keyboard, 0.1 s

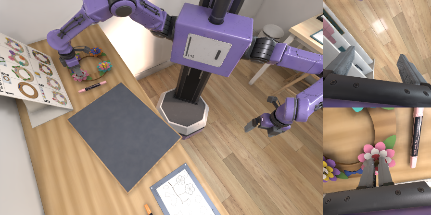R -406 690 578, 0 100 0, 53 0 -85, 12. L 472 649 248, 1 100 0, 98 -1 -20, 94. Base. Camera 739, 5 88 48, 100 -6 0

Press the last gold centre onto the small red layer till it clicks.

R> x12
